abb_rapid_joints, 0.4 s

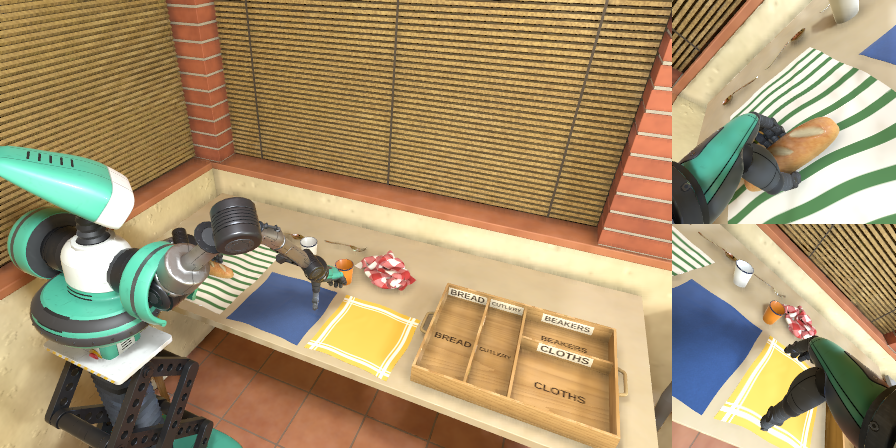R joints 3 138 -38 122 -22 4 148, 392 -449 976, 0 0 -100, 100 0 0, 96, tips 15 -12 123, 21 106 124, 4 106 125, -13 107 122, -28 104 102. L joints 29 28 -44 105 11 -76 46, 503 96 819, 0 -1 -100, -100 2 0, 53, tips 16 -13 125, 21 -80 126, 4 -80 125, -13 -79 122, -28 -78 109. Torso joints 283. Base. Camera -555 -961 1915, 76 37 -54, 44 -90 -1
T_ROB_R: MoveAbsJ [3.3,138.5,-38.0,122.3,-21.8,3.8,148.0], vmax, fine, tool0;
T_ROB_R: g_MoveTo 96.0;
T_ROB_R: Set_thumb [14.9,-12.0,123.1];
T_ROB_R: Set_index [21.1,105.6,124.2];
T_ROB_R: Set_middle [3.9,106.3,125.3];
T_ROB_R: Set_ring [-12.5,106.7,121.6];
T_ROB_R: Set_little [-28.2,104.4,102.2];
T_ROB_L: MoveAbsJ [28.8,27.7,-43.6,105.3,10.8,-75.9,46.1], vmax, fine, tool0;
T_ROB_L: g_MoveTo 52.8;
T_ROB_L: Set_thumb [15.7,-12.6,124.5];
T_ROB_L: Set_index [21.3,-80.5,125.5];
T_ROB_L: Set_middle [3.6,-80.4,125.0];
T_ROB_L: Set_ring [-12.8,-79.4,121.7];
T_ROB_L: Set_little [-27.5,-78.0,109.1];
Set_torso [282.9];
Set_base [0.0,0.0,0.0];

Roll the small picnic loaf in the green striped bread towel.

T_ROB_L: g_MoveTo 77.9;
T_ROB_L: Set_thumb [15.4,-0.5,124.6];
T_ROB_L: Set_index [21.3,-93.0,125.6];
T_ROB_L: Set_middle [3.6,-92.8,125.0];
T_ROB_L: Set_ring [-12.8,-94.2,121.7];
T_ROB_L: Set_little [-27.6,-94.4,107.2];
